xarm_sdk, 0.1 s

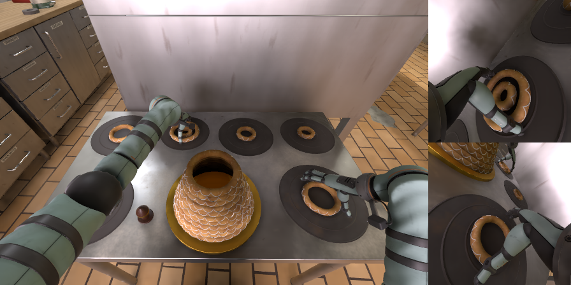R 463 -313 19, 2 2 -100, 80 60 3, 81, tips 13 -30 90, 18 109 91, 3 110 92. L 751 114 8, 2 0 -100, -99 17 -2, 81, tips 13 22 97, 18 -99 98, 3 -99 100. Base. Head 0 33. Camera 203 -1 517, 69 0 -72, 0 -100 0
right.set_servo_cartesian([462.6, -312.6, 19.2, 178.5, 0.0, 127.1])
right.set_gripper_position(850)
right.move_thumb(13.1, -30.3, 89.9)
right.move_index(17.5, 109.2, 90.6)
right.move_middle(3.4, 109.6, 91.7)
left.set_servo_cartesian([750.5, 113.9, 7.9, -178.8, 0.2, -99.6])
left.set_gripper_position(850)
left.move_thumb(13.0, 21.5, 96.8)
left.move_index(17.9, -99.1, 98.3)
left.move_middle(3.1, -98.9, 100.0)
base.move(0.0, 0.0, 0.0)
head.move(0.0, 32.9)

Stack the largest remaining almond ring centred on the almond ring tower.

right.set_servo_cartesian([462.8, -312.7, 18.9, 178.5, 0.0, 127.1])
right.move_thumb(13.1, -30.1, 90.1)
right.move_index(17.4, 109.6, 89.8)
right.move_middle(3.4, 110.1, 91.3)
left.set_servo_cartesian([749.5, 114.2, 14.8, -179.2, 0.1, -99.6])
left.move_thumb(13.0, 13.5, 100.8)
left.move_index(16.9, -89.1, 103.3)
left.move_middle(3.2, -91.9, 103.0)
base.move(0.1, 0.0, 0.0)
